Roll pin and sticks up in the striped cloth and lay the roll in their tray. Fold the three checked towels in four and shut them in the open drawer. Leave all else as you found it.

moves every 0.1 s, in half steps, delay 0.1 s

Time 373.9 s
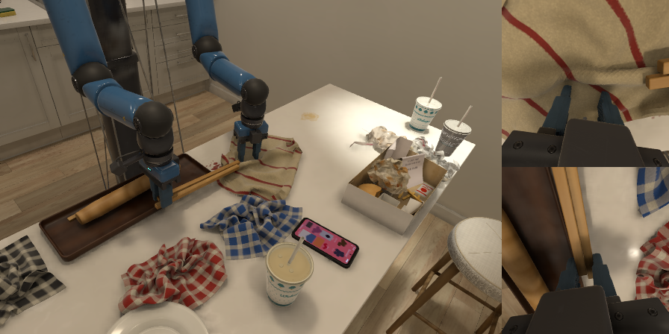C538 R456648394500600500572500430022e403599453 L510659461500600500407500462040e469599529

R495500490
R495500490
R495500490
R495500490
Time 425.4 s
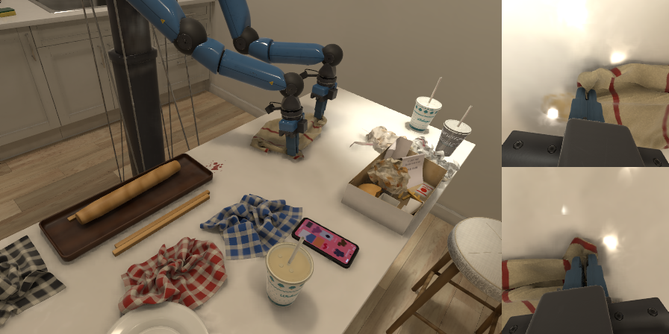C538 R547658470518598489448500414007e461575485 L576651523502600497432500427003e502597558

R498500500500500500497
hold
hold
hold
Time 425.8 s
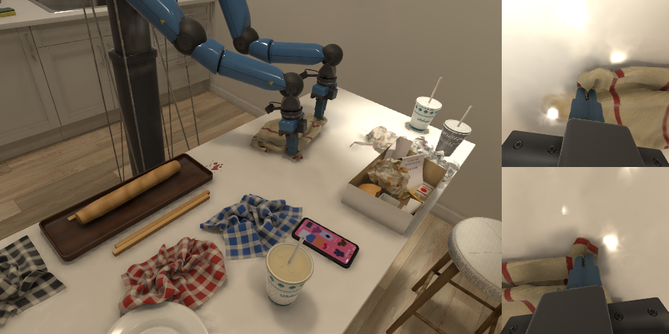C538 R547658470518598489448500414003e461576485 L576651523502600497432500427003e502597558

hold
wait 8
R498488498500502500500 L496490496498500498500
R494472498498506500500 L493480490496500496500
R488456497496510498500 L489468487496500494500
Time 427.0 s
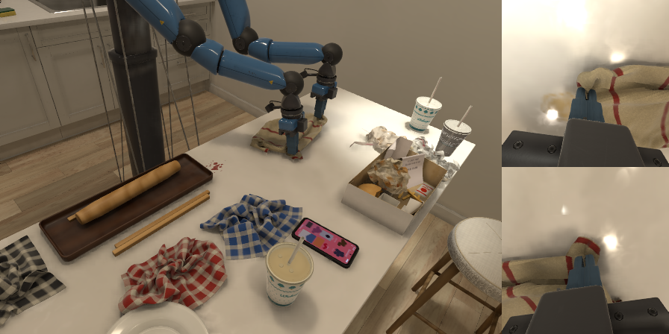C538 R547655469518598488447500415003e459578486 L576649522504600496432499426003e501598558

R482444495496512498500 L485460483494500492500
R478442493496514498500 L485456481492500492500
R476442493496514498500 L487456481492500492500
R475444491498510498500 L489456479491502490500
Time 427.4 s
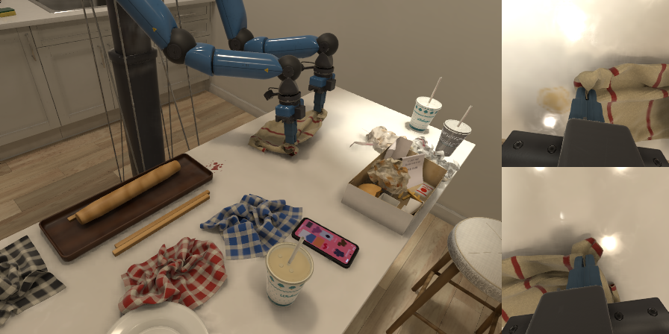C538 R542643468518597484439498421003e452584487 L573640518510599490432499426003e497599559

R475446489498506496500 L491456478491502490500
R471448486498506496500 L493456478492500492500
R465450484498506496500 L493456476492500492500
R463450484498506496500 L495456474491500490500
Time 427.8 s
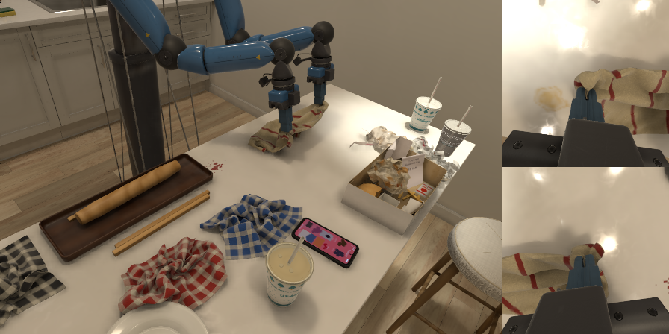C538 R536631465521596482435500424003e446589487 L571630513517597484432499427003e495600558

R463454482498506496500 L497456474491500490500
R469464484498506496500 L497464480494500492500
R477476489498504498500 L499474486496500494500
R490488495 L500488492
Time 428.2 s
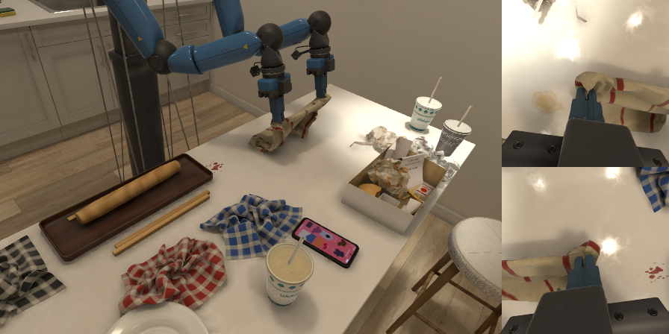C538 R529623462523595479432501427003e441592486 L570622509523595479432500426003e494600557

R498496498
hold
hold
hold
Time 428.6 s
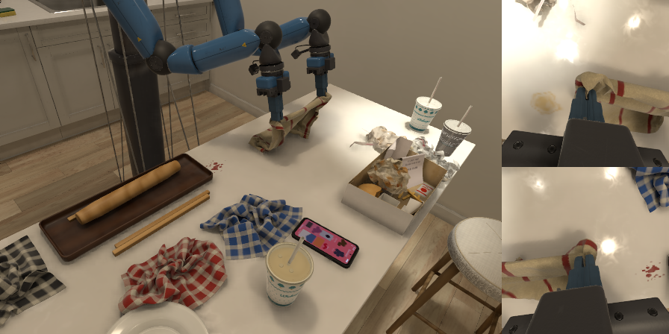C538 R529622462523595479432500427003e441592486 L570622508523595479432500426003e494600557

R490482501496500496500 L494482502498500498500
R478464503491500490500 L486464507494500494500
R468446506487500487500 L477448511491500490500
R460434508485500483500 L471436514489500489500
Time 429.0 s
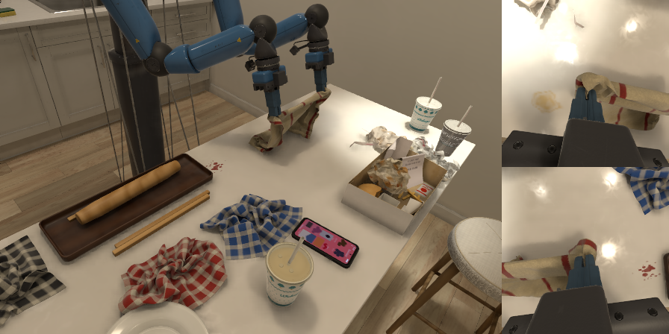C538 R525615462529592474432500427003e436595488 L568615510527593475432500426003e492601559

R457438510483500483500 L467438516489500489500
R459450512483502483500 L467450518489500489500
R459462516487502487500 L465464522491500490500
R457474520492500492500 L461474524496500494500
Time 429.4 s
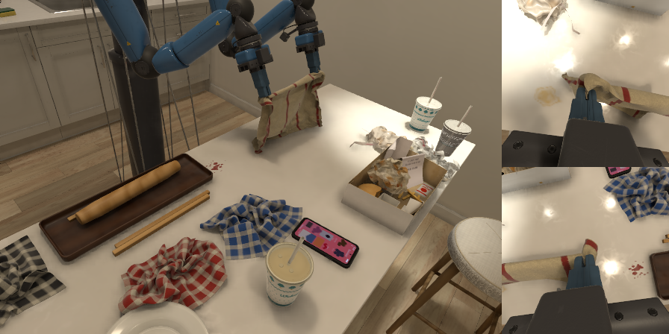C538 R516603465540584464432501427003e427600492 L560604513534588468432499427003e486603562

R451482527494500496500 L457480528498500496500
R448484531496502498500 L452482533498500496500
R448486531496502498500 L450484535496500496500
R452488531496500498500 L454488535498498496500
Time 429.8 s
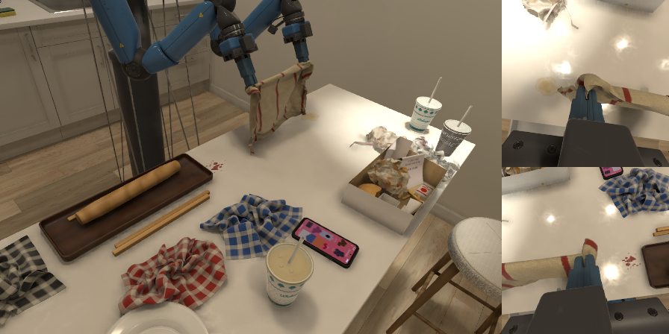C538 R506600471543582461432501427003e420602494 L551600519536586465432499427003e480604566

R461490524498500498500 L461492528498498496500
R471496518498502498500 L473496519
R484508509500502502500 L487506511502500502500
R496522502504500508500 L498520504506500506500
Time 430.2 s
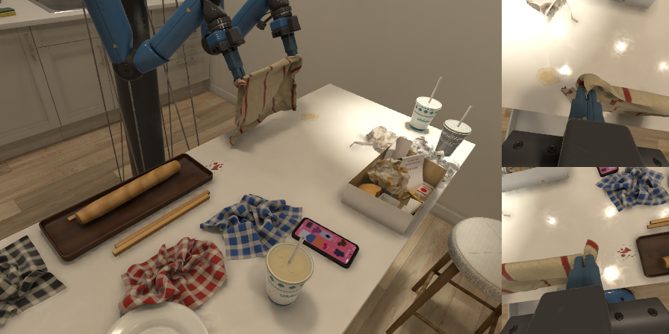C538 R498599476544580460432501427003e412604495 L543599524538585464432499427003e471605571

R502540498509500510500 L504540500508500508500
R504556496511502511500 L506556498511498509500
R504564494511502513500 L506562498511498511500
R506562492511500513500 L508560494511500511500
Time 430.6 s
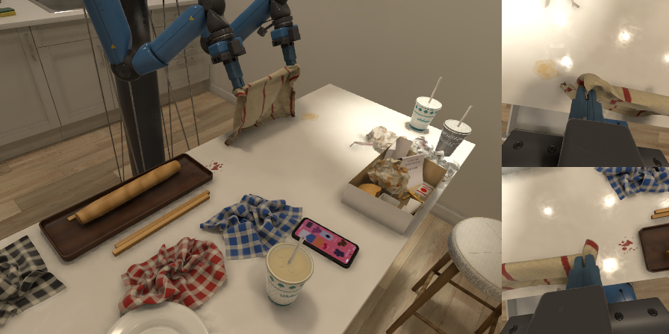C538 R499609476537586466432500427003e411604494 L543610524531590470432499427003e470606572

R513562485513500515500 L517560487511500509500
R525562477515500515500 L527562479511500509500
R532564468515500515500 L534562470511500511500
R538564462515500517500 L542562464513500511500
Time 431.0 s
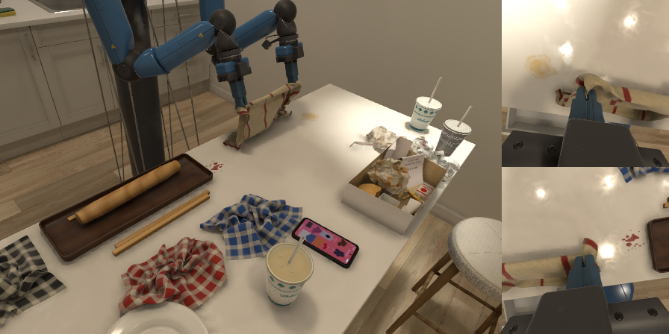C538 R504623472528593475432501427003e416603492 L548623519523595477432499427003e475605569

R542562460515500517500 L546560459513500509500
R542560458513502515500 L546558459511498509500
R540554460513502513500 L542552462511498509500
R538548462513500513500 L540546464511500509500
